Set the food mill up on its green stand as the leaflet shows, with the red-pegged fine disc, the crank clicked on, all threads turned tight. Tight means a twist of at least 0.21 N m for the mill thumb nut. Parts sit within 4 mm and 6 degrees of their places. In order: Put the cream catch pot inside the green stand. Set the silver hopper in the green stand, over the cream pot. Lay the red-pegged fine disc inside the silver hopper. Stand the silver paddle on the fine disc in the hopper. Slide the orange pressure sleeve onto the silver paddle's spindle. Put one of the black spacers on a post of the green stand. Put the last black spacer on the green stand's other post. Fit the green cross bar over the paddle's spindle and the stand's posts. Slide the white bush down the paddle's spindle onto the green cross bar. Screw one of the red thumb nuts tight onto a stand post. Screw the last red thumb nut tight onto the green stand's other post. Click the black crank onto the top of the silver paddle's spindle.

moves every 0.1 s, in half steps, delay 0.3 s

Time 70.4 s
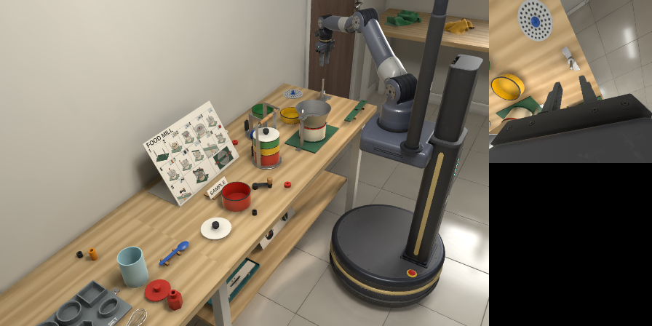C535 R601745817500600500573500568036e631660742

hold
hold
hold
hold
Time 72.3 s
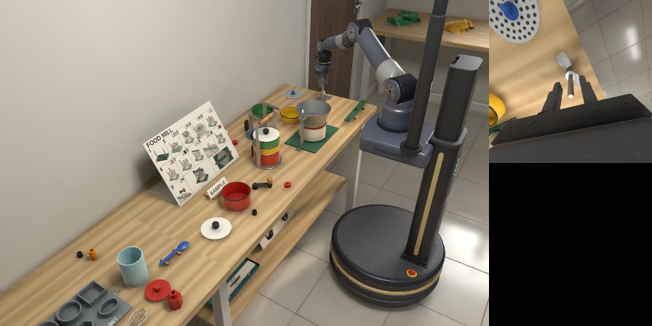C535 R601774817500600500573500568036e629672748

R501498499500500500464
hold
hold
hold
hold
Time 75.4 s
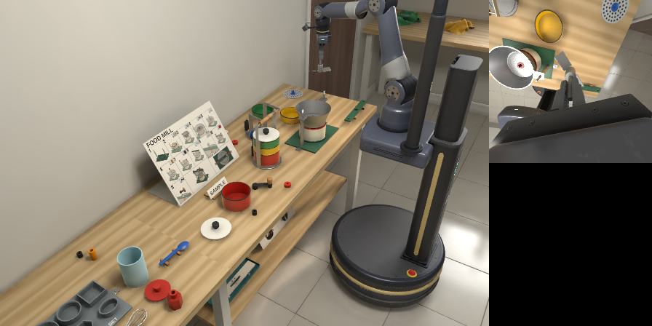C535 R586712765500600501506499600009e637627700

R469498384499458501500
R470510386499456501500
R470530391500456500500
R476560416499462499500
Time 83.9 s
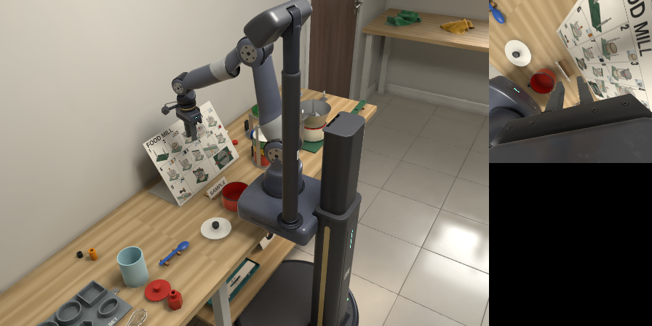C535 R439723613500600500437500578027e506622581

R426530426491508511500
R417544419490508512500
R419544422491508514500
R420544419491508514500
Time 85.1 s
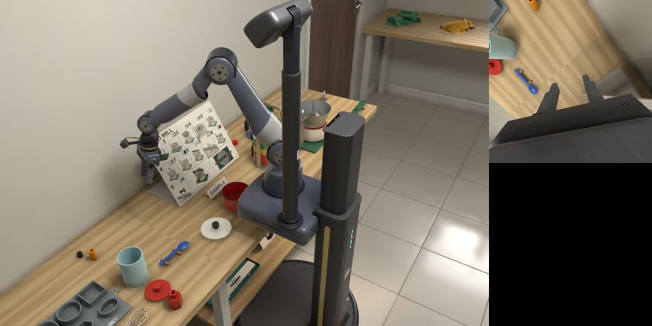C535 R395742570478597487450500587048e477634574

R417542422492510515500
R417542422492508515500
R419540425494508514500
R421542423494508514500
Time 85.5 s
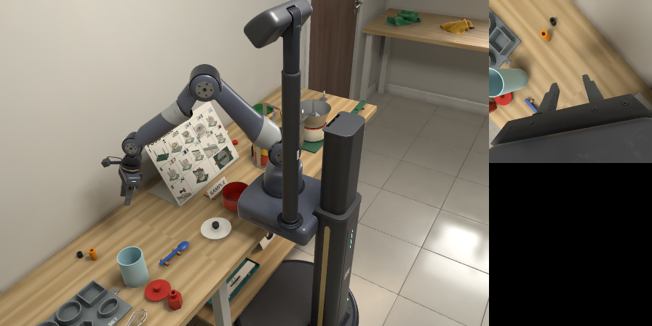C535 R377752552468593485456500590048e463644566

R423546426494508514500
R448554453497506511500
R478556479
R494534497
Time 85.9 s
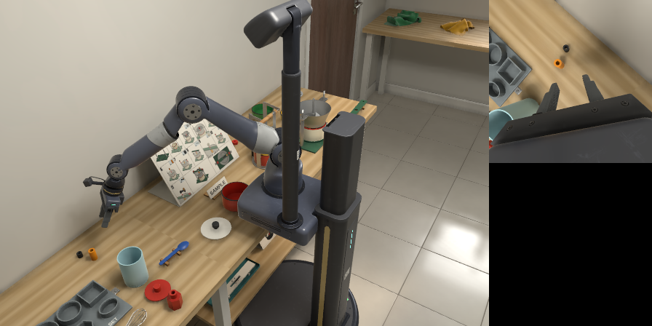C535 R359762535458589483462500593048e452659558

R500510500499500501500
hold
R503498503
R503502500
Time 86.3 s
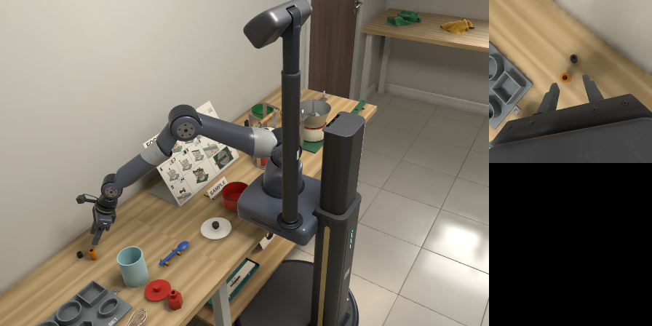C535 R352773528454587483465500594048e446670553

R508514488
R509530478
R497544479
R481550485
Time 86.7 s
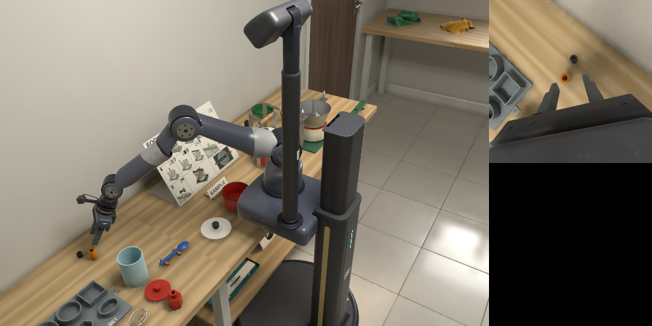C535 R352773528453587482465500594048e446671553

R478546491
R483532494
R492514497
hold
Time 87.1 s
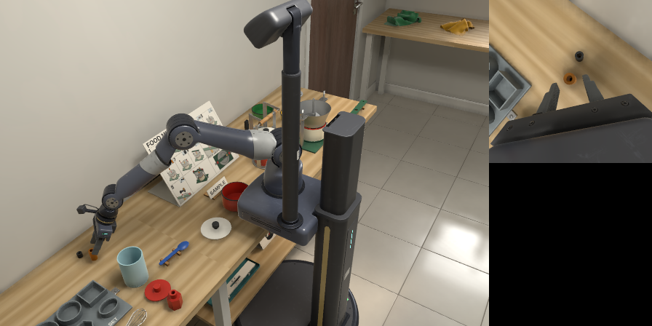C535 R350782524453587482465500594048e444678551

R501498501
hold
R503498500500500500460
R503498500500500500460
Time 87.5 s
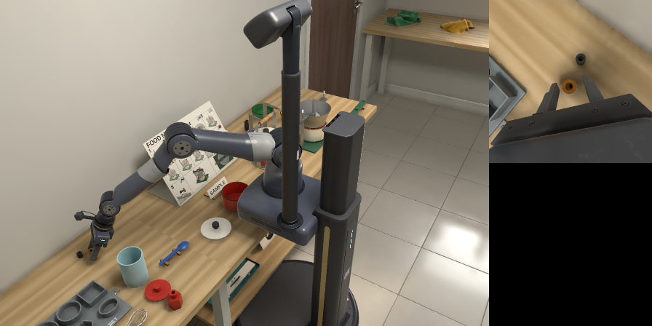C535 R348787523453587482465500594048e442684550

R503498500500500500460
R501498501499500501463
hold
hold
hold
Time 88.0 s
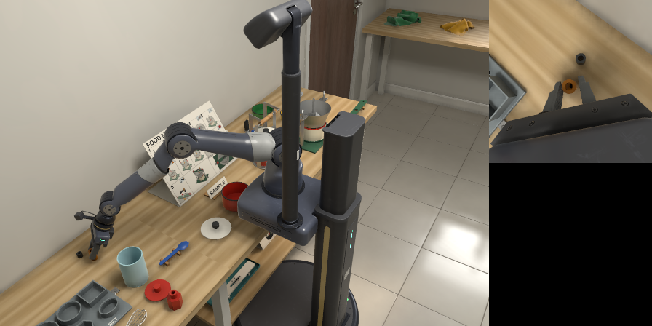C535 R348787523453587482465500594028e442684550

R503494500
R503482500
R504452502500510500500
R512428510500518500500
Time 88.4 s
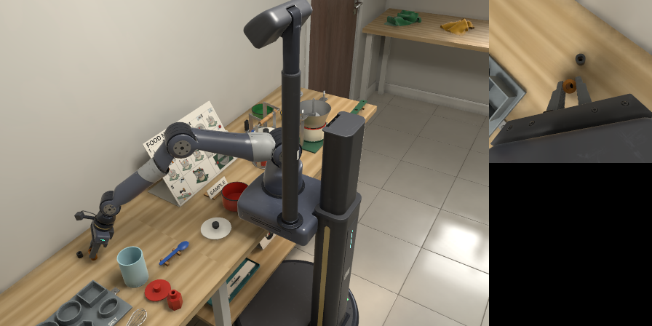C535 R348787523453586482465501594023e442684550

R548430532501522501500
R589448554501524499500
R611460569500522500500
R618470574500520500500
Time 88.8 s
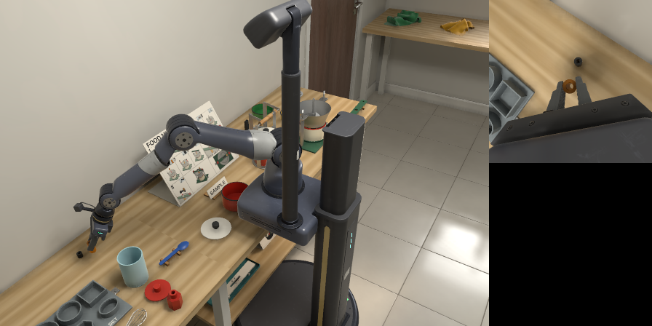C535 R350776525451586486473500596023e444677550

R616476572501520499500
R619474572501520499500
R619474572500520500500
R616476572500520500500
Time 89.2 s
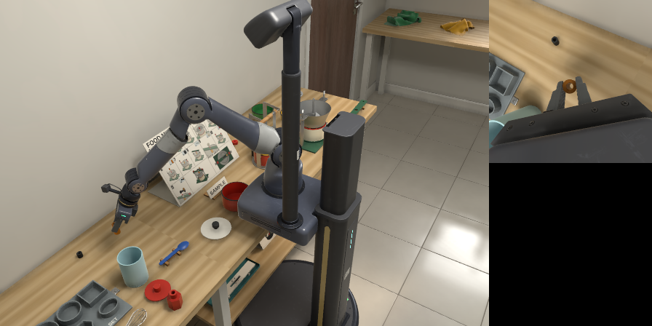C535 R373768539450586494489500599023e456655554

R613476569500520497500
R609478568500518497500
R611478569500518500500
R609478568500520500500
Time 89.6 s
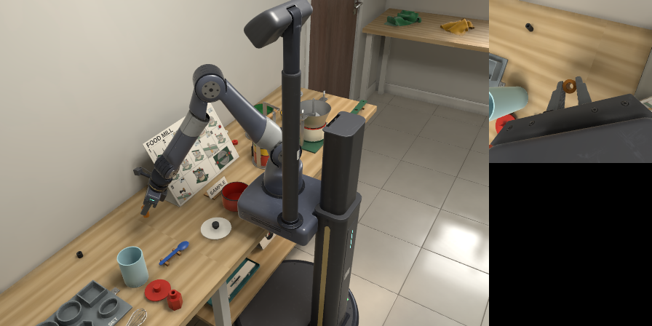C535 R394763553449586501502500600023e469640560

R613478569500520500500
R613478572500520500500
R615478574500520500500
R618478574501520499500
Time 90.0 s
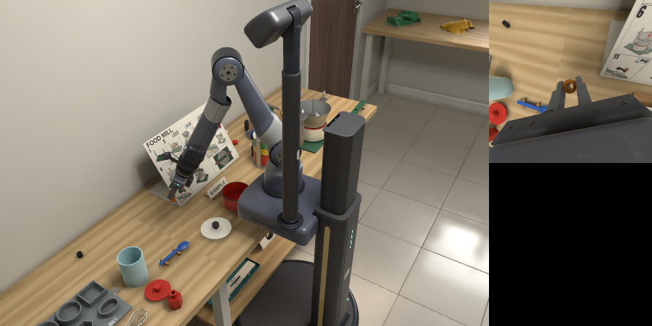C535 R421757569450586508518501598023e484630567

R615478576501520499500
R610478578500522500500
R608480578500522500500
R570488552503514500500
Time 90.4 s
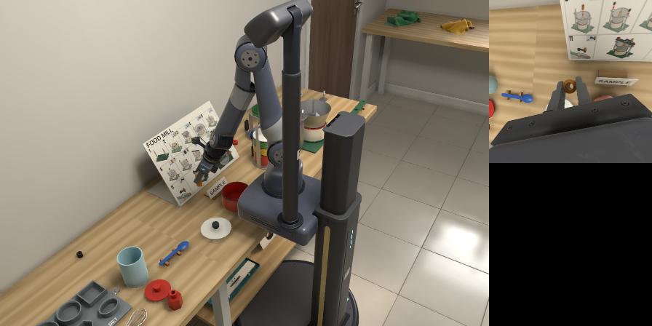C535 R446751585452587515532501595023e502622573

R529498525
hold
hold
hold
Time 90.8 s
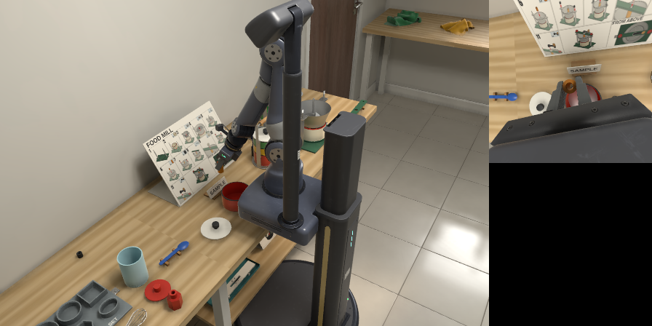C535 R464747598455586522543500590023e523619573

hold
hold
hold
hold
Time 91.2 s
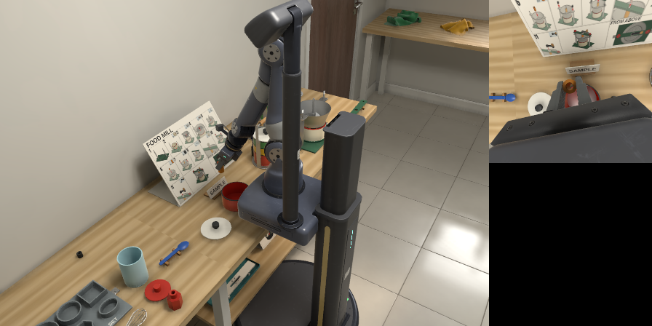C535 R464748598455587522543500590023e522619573

R499500501
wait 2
R494494508501502501500
R484488518504502504500
R472480537510504507500
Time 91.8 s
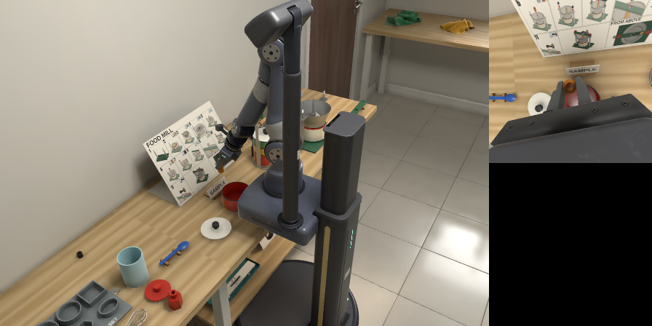C535 R464748598455586522543500590023e522619573

R463470557514508509500
R460462578519512509500
R462452600524518508500
R476448618525524504500
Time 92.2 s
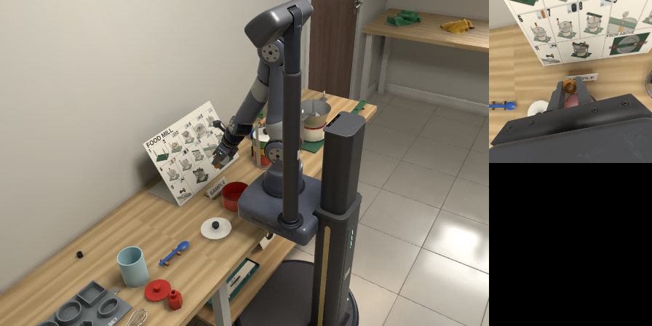C535 R459744604452583527545497589023e522619573

R488444634527528502500
R507444643526532495500
R527448647522534491500
R550454645515538486500
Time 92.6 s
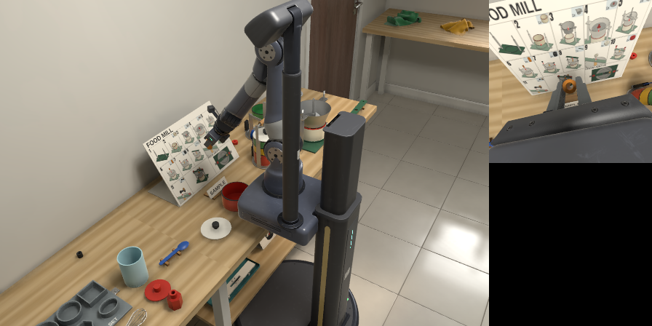C535 R453736623453576545556487582023e520619575

R567458640508538482500
R583466630499538482500
R593476615492534483500
R598484603484530485500
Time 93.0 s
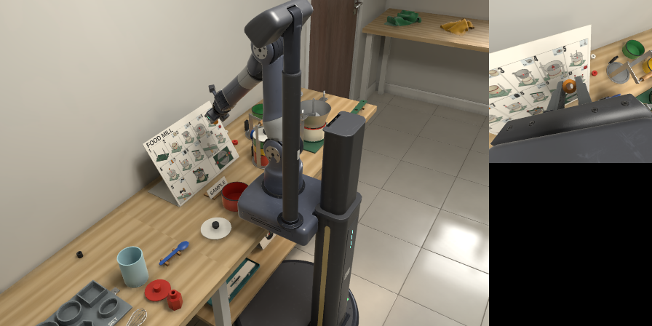C535 R460724659475570567575470560023e517620579

R597490590481526491500
R597494581477522496500
R595496573477516502500
R595494570480512508500
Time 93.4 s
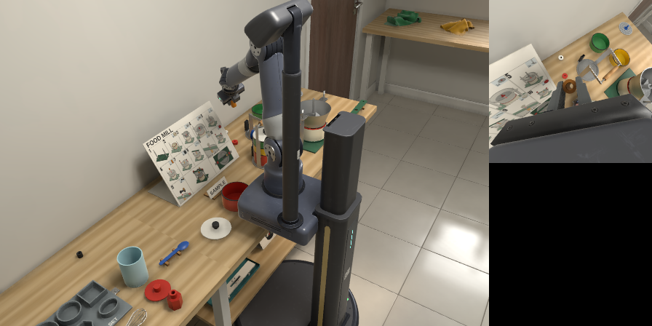C535 R480719683499577563583466544023e516621587

R597494566484510512500
R598494562488506517500
R600494557494506517500
R606496552498506515500
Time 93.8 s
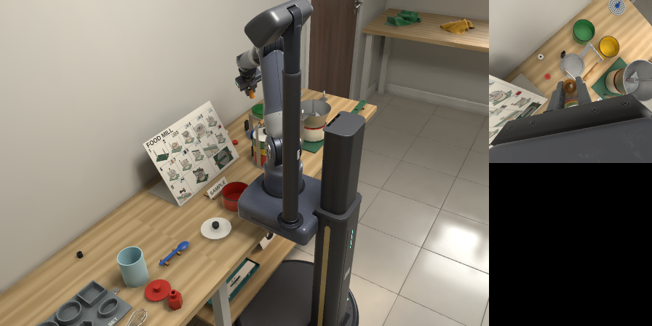C535 R501718700502587550589476539023e518623598

R610498545499508514500
R613498537502508514500
R612502527504510513500
R613506518504512510500
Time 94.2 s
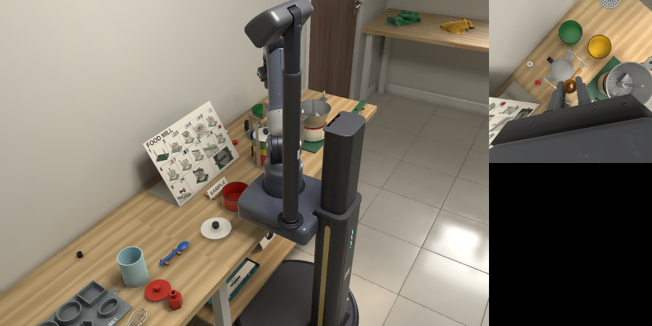C535 R524718712493589545593489535023e526627608

R607510510503512506500
R600512502501514504500
R588514495501514504500
R577516489500512503500
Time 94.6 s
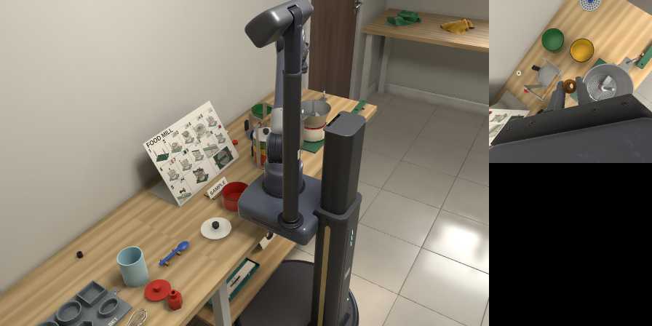C535 R549719717489587548596497528023e536630614

R563514488500510500500
R543510490500508500500
R526508492499506501500
R512504495
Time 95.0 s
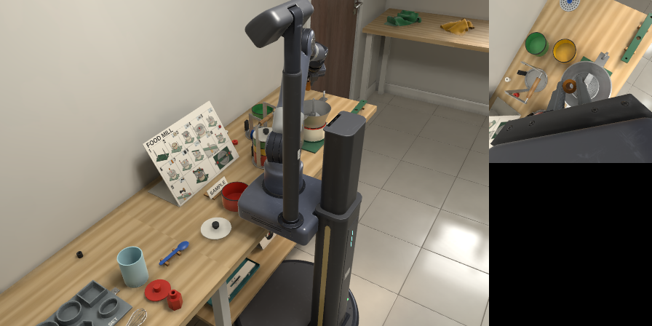C535 R568722716490587549598500519023e544633616

R503500497
hold
hold
hold
